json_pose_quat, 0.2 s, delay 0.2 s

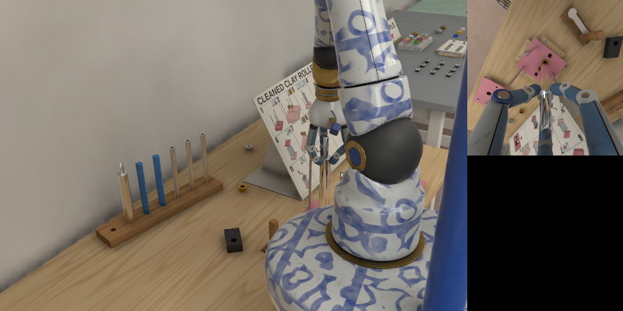R 230 -305 195, 1 0 -100, 100 -8 0, 18, tips 0 -16 146, 15 9 146, -15 9 146. Base. Camera -45 716 785, 39 -78 -48, -90 -42 -5
{"arm": {"position": [0.230, -0.305, 0.195], "rotation": [0.000, 0.735, 0.678, 0.003], "gripper": 0.018, "thumb": [0.000, -0.016, 0.146], "index": [0.015, 0.009, 0.146], "middle": [-0.015, 0.009, 0.146]}, "base": [0.000, 0.000, 0.000]}

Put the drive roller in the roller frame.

{"arm": {"position": [0.229, -0.303, 0.193], "rotation": [0.001, 0.735, 0.678, 0.005], "gripper": 0.004, "thumb": [0.000, 0.004, 0.135], "index": [-0.011, -0.006, 0.129], "middle": [0.010, -0.008, 0.127]}}
